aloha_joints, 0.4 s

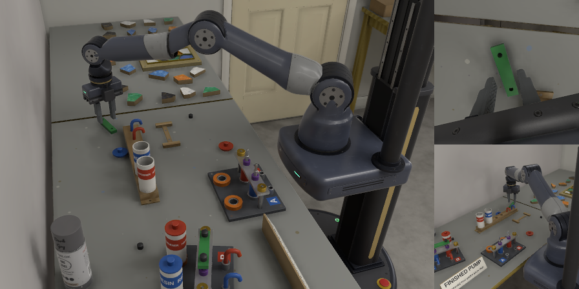R joints 28 75 25 0 81 41, 653 -312 38, 0 0 -100, -93 -37 0, 34. Torso joints 420. Base. Camera 702 975 808, -25 -78 -57, -96 30 2
[0.485, 1.301, 0.434, 0.002, 1.409, 0.710, 0.31, 0.420, 0.000, 0.000, 0.000]

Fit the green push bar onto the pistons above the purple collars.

[0.486, 1.335, 0.430, 0.002, 1.378, 0.710, 0.31, 0.420, 0.000, 0.000, 0.000]
